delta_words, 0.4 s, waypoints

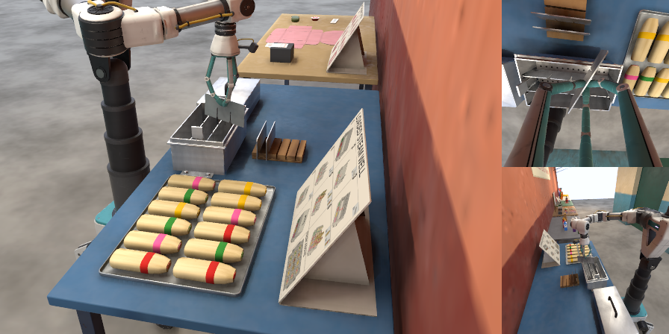R -86 498 1289, -5 100 -1, -59 -4 -80, 0, tips 0 -5 199, 4 4 199, -5 4 198. Base. Camera 689, -1 49 87, 100 1 0

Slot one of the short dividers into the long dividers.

R left 63 near 13 tipaway 1 ccw 24 tipleft 2 open 17t501519492i485484491m516486492 B500500500
